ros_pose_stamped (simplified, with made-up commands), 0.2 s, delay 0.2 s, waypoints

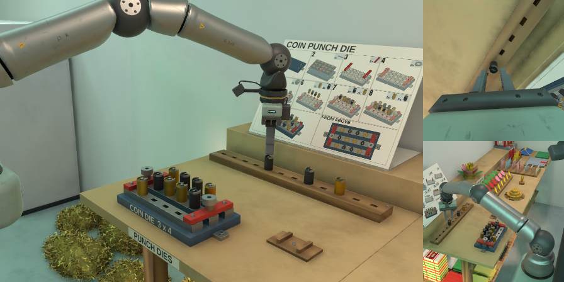R 694 -242 80, 0 0 -100, 80 61 0, 30. Base. Camera -116 -861 405, 67 69 -29, 72 -69 1
pose: {position: {x: 0.6935, y: -0.2421, z: 0.0799}, orientation: {x: -0.444, y: -0.896, z: 0.001, w: 0.001}}
gripper: {position: 0.0298}
base: {forward: 0.0000, left: 0.0000, turn_left: 0.000}

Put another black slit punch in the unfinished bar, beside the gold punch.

pose: {position: {x: 0.6938, y: -0.2421, z: 0.0740}, orientation: {x: -0.451, y: -0.893, z: 0.000, w: -0.001}}
base: {forward: 0.0000, left: 0.0003, turn_left: 0.000}
